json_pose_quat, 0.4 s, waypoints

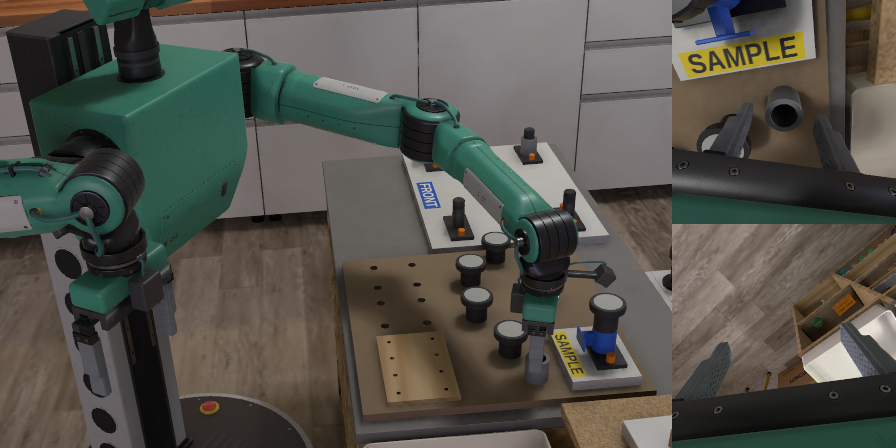R 424 -512 331, 0 0 -100, 0 100 0, 110. L 753 14 67, 0 -1 -100, 20 -98 1, 62. Base. Camera 1037 -1128 942, -42 77 -48, 89 46 -5
{"right": {"position": [0.424, -0.512, 0.331], "rotation": [0.001, 0.000, -1.000, -0.001], "gripper": 0.110}, "left": {"position": [0.753, 0.014, 0.067], "rotation": [0.004, 0.995, 0.099, -0.002], "gripper": 0.062}, "base": [0.000, 0.000, 0.000]}

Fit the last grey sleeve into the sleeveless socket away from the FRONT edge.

{"right": {"rotation": [0.000, 0.000, -1.000, -0.001]}, "left": {"position": [0.752, 0.014, 0.046], "rotation": [0.004, 0.995, 0.101, -0.001]}}
